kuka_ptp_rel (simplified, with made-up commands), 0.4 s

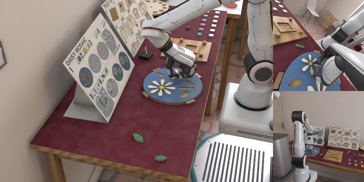R joints -16 6 114 -43 118 135, 382 56 22, 2 1 -100, -92 -38 -2, 0, tips 24 49 155, 26 79 158, 9 62 97, -14 58 87, -31 57 79. Torso joints 321. Base. Camera 140 1365 969, 26 -75 -61, -95 -31 -3

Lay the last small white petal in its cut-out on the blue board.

PTP_REL {A1 -2.40, A2 1.84, A3 -0.46, A4 -2.81, A5 0.96, A6 4.53}
GRIP(0.4)
